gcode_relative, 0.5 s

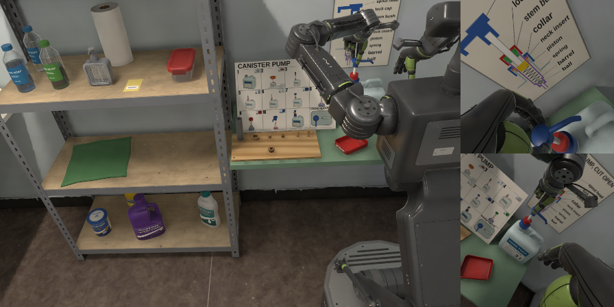R 281 2 1078, 0 0 -100, 100 0 0, 96, tips 15 -12 123, 21 106 124, 4 106 125, -13 107 122, -28 104 102. L 571 63 1014, 1 2 -100, -100 7 -1, 25, tips 15 -26 124, 24 -65 125, 6 -67 126, -10 -42 56, -22 -41 51. Base. Camera -793 560 1742, 76 3 -65, -4 -100 -9

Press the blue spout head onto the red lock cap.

T2 G91 G1 X-0.5 Y0.1 Z-6.0 A0.0 B0.0 C0.0 S9.2
T2 M100 (thumb) 3.0 -13.7 -6.9
T2 M100 (index) -1.8 8.4 -2.9
T2 M100 (middle) -0.5 8.0 -4.8
